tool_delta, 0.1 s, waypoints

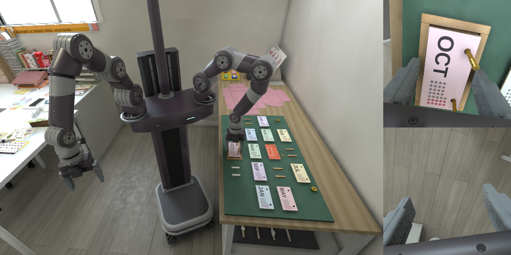R -426 587 476, 0 100 0, 94 0 33, 94. L 203 783 846, 1 100 0, 99 -1 -11, 72. Base. Camera 1621, -3 59 80, 100 5 0

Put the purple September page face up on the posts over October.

R500500500500500500500 L499502472501500499500 B500500499
